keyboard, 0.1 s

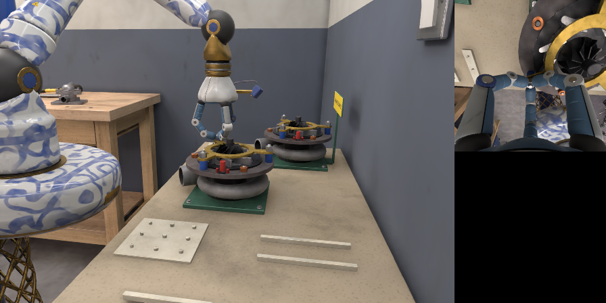R -22 205 806, 0 100 1, -58 1 -81, 8, tips 0 -12 132, 11 6 132, -10 7 133. Base. Camera 317, 0 28 96, 100 -1 0

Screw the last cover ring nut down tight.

> x1 thumb 0 -2 1 index 3 1 1 middle -2 1 1
